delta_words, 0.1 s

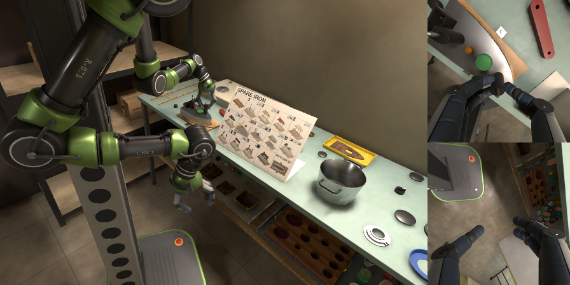R -21 623 535, 29 95 11, 89 -31 34, 49, tips 0 -34 146, 12 32 147, -12 32 147. L -13 656 1239, -1 100 -1, 99 1 -15, 14, tips 0 16 145, 12 -15 146, -12 -15 146. Base. Camera 775, 3 59 81, 100 -4 0

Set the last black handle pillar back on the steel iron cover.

R right 0 tipaway 0 open 1t500500500i500500500m500500500 L down 12 away 1 tipaway 0 close 13t500493498i500505498m500507498 B500500500
